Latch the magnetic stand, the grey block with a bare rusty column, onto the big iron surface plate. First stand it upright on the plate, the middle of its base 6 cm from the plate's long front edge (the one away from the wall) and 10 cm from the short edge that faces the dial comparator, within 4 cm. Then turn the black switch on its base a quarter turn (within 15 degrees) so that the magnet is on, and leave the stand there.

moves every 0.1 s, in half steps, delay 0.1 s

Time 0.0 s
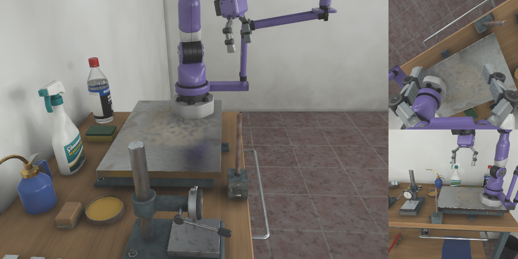C528 R524548448518598492446503416082

hold
R505504495502506498500
R514508488503516495500
R525514480505528491500
R534520472504538487500
R535524466504544487500
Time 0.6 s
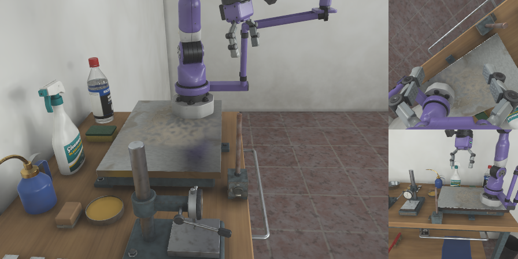C528 R529552444522597491431510428082

R528526461502548490500
R520528458501548492500
R512530458499548494500
R503532457496550499500
R494532458492550503500
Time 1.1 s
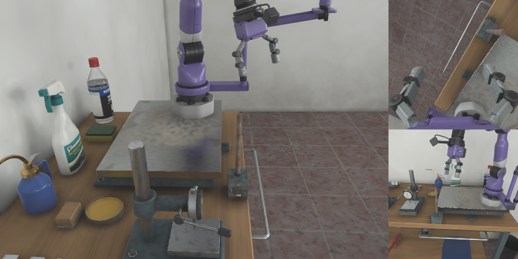C528 R534560433522596482407515467082

R484532460491548505500
R474532464489546508500
R467530469488546512500
R460526474486544516500
R460518480486536516500
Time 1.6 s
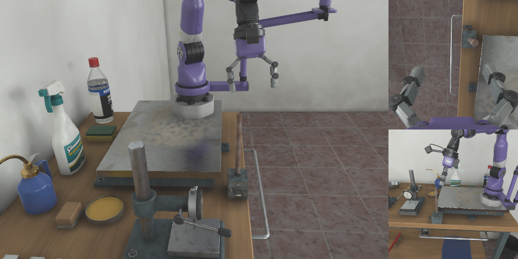C528 R526569423502594467401505509082

R468512487490526512500
R481508493493516507500
R493502497
hold
hold
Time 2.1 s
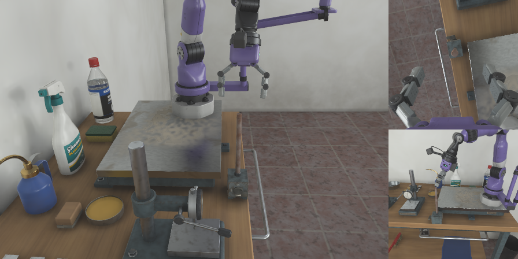C528 R522570421492592462402500522082

R497512496
R497526492500502500497
R494540489
R494550485500500500486
R493552483
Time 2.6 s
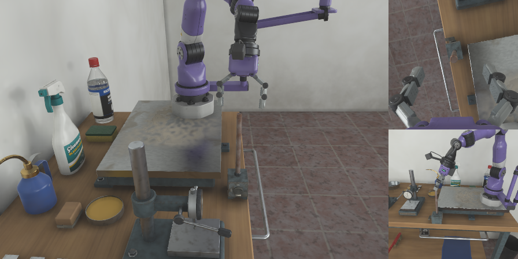C528 R521579419491592462403500522082

R495548483500500500478
R496536486
R496524490
R499514496
hold
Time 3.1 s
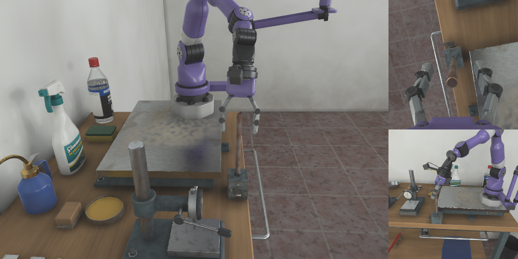C528 R520588415491592462403500522060

R500500500
R500498500500500500460
R500500500500500500460
R500500500500500500460
hold
R500500500500500500460
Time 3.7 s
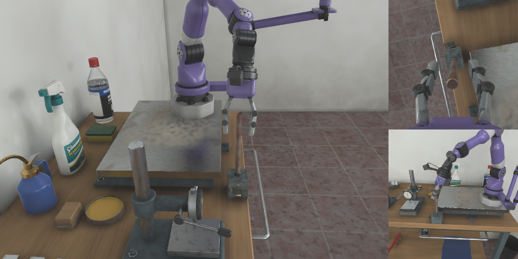C528 R520588415491592462403500522023

R500500500500500500476
hold
hold
R500484500
R500466500
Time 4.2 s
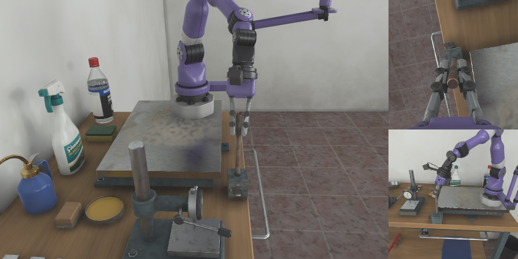C528 R520587416491592463403500522011

R502436498
R502408500
R500400500
R498410502
R493434507
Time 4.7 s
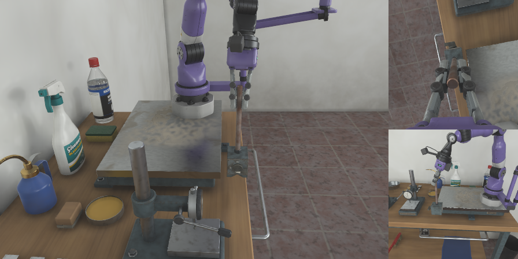C528 R519567416491592463403500522011

R486458514
R475478524498502500500
R466490532
R459494537500504500500
R456496541
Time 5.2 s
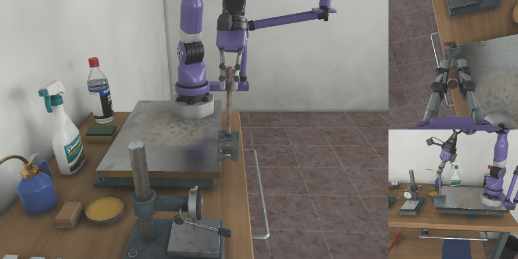C528 R512562423491592462403501524011

R454498546502504502500
R452500546502504502500
R456504543500504500500
R461508538500504500500
R466512532
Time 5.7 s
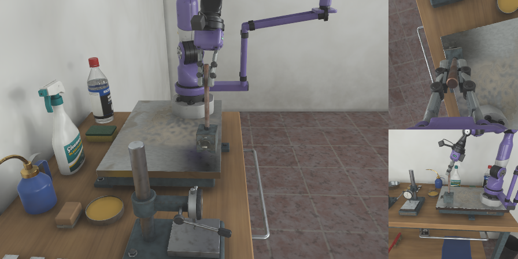C528 R500564435490592462404501527011

R473514524500502502500
R484512515
R493510507
R499506504
R500502502
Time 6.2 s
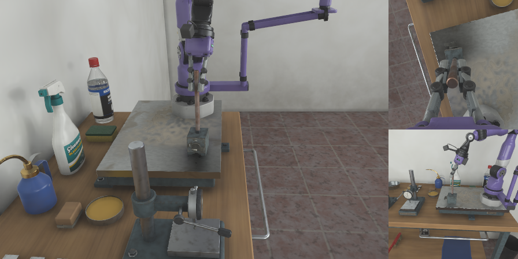C528 R496569438489592462404500528011

hold
R500498502502500500500
hold
hold
R500494502500500500500
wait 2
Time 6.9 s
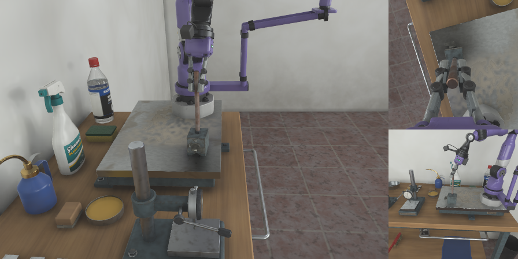C528 R496569439489592463404500528011

hold
R500500498500500500531
hold
hold
hold
hold
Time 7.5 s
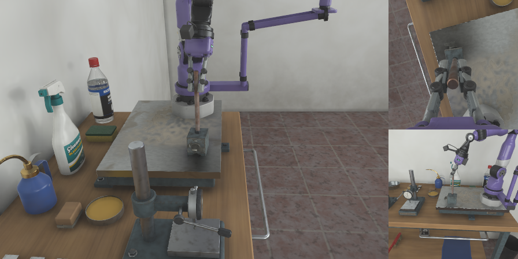C528 R496569438489592463404500528027

hold
R499502496504500499500
R495502483514498498500
R493502469524498496500
R490504463529496493500
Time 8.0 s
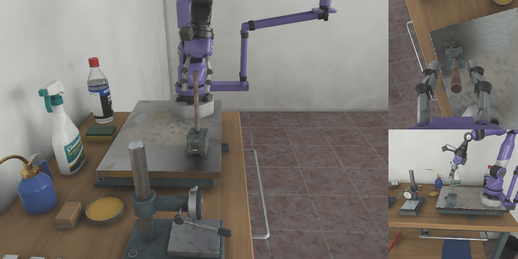C528 R495569436490595470404499527042

R490508463533494493497
R493514467533496493500
R495524470533496493493
R496532476531496493500
R498542484531496491491
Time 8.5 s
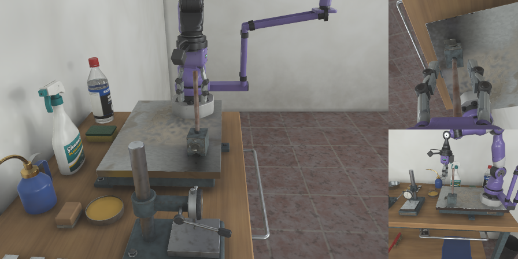C528 R493572427497600498403498523040

R500552488531494491500
R501562492531496491500
R502574498525496492500
R502572502519498495500
R503554504512498496500
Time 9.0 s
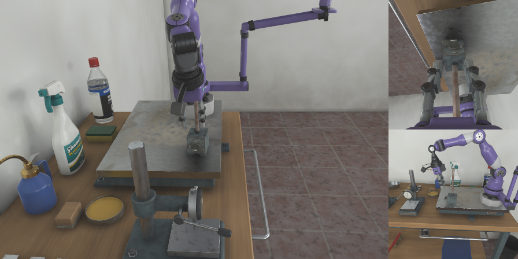C528 R493590424505595530402500518031

R500534502506498497497
R500516500
hold
hold
hold
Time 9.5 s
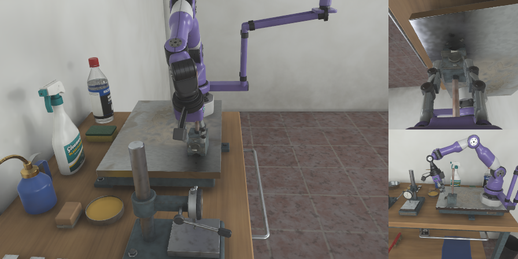C528 R493597425506594534401500517029

hold
hold
R499516506500502500500
R500532510
R500534510500502500500
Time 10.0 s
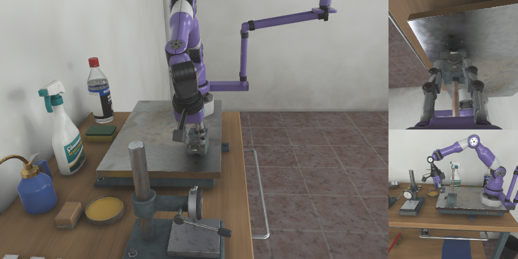C528 R493600426506594534402500518028

R499532506
R498528502
R500524502
R500526502
R500524502500500502500
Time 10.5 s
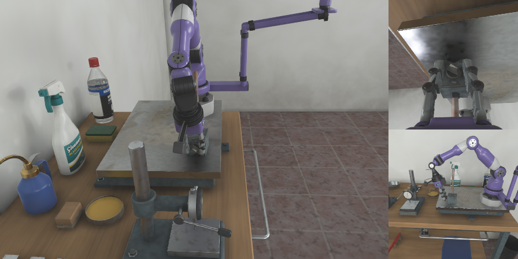C528 R493608427507594534402501519028

R500516502
hold
hold
R500500500500500500479
hold
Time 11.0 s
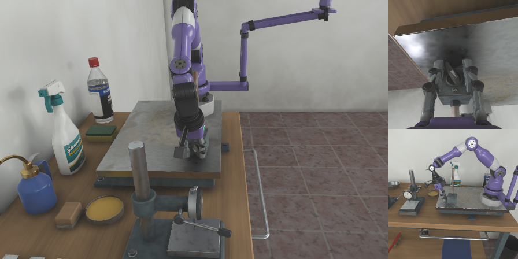C528 R493610427506594534402500519028

hold
hold
hold
R500500498500500500497
hold
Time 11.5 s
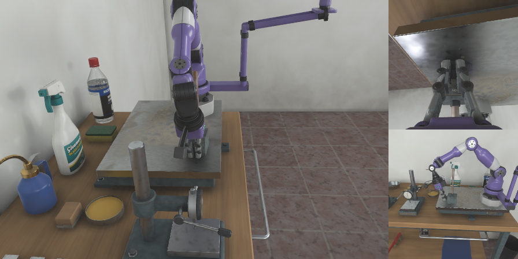C528 R493610427506594534402500519007

hold
R500500498498500500504
hold
hold
hold
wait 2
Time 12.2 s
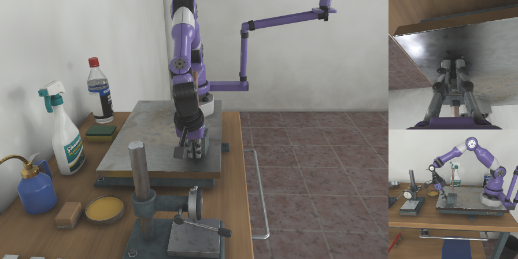C528 R493610427506594534402500519007

R500500498498500500517
hold
R500500500500500500500
hold
R499494496500500500504
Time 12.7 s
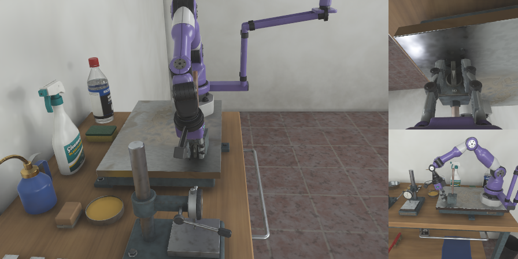C528 R493610427506594534402500519024

R498484488
R497468480498500500519
R494452473492500501500
R493444469488500502534
R495442468486500502500
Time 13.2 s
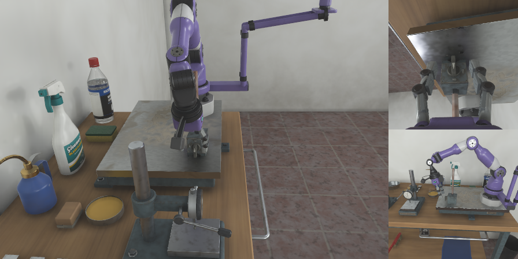C528 R492599421506596529402500519057

R496450474486500502525
R497464482490500502500
R498480490494500501500
R499494496
hold
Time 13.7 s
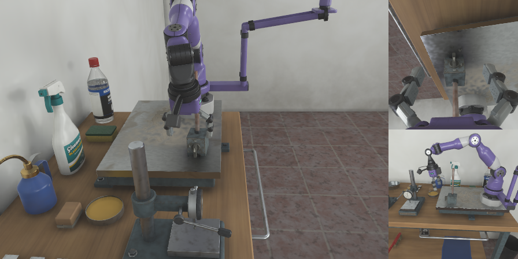C528 R491591416504598521402500519082

R500500500
hold
hold
hold
hold
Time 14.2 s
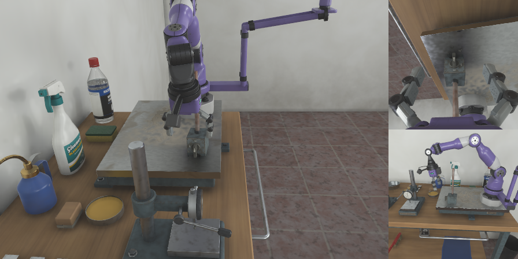C528 R491591416504598521402500519082

hold
hold
hold
hold
hold
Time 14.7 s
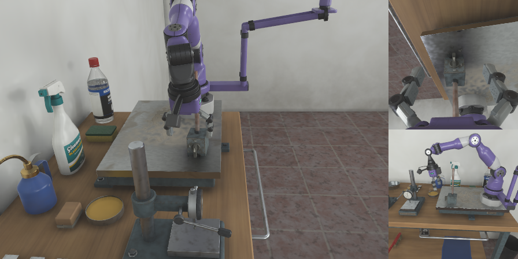C528 R491591416504598521402500519082

done
